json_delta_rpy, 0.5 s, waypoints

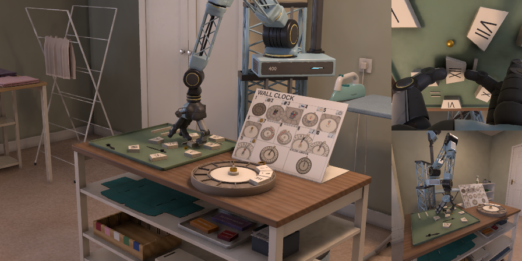R 366 -429 24, -2 -1 -100, -78 -62 2, 36, tips 0 -33 158, 30 120 162, 0 26 160, -30 115 164. Base. Camera 2711 -592 708, -96 7 -26, 7 100 0

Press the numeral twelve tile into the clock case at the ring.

{"arm": {"position": {"x": 0.0, "y": 0.0, "z": 25.0}, "rotation": {"roll": 0.0, "pitch": 0.0, "yaw": -0.5}, "grip": 0.14, "thumb": {"thumb_x": 0.0, "thumb_y": 2.4, "thumb_z": -0.9}, "index": {"index_x": 0.0, "index_y": -3.8, "index_z": 2.7}, "middle": {"middle_x": 0.0, "middle_y": -5.0, "middle_z": -1.0}, "ring": {"ring_x": 0.0, "ring_y": -5.9, "ring_z": 3.7}}, "base": {"forward": 0.3, "left": 0.0, "turn_left": 0.0}}
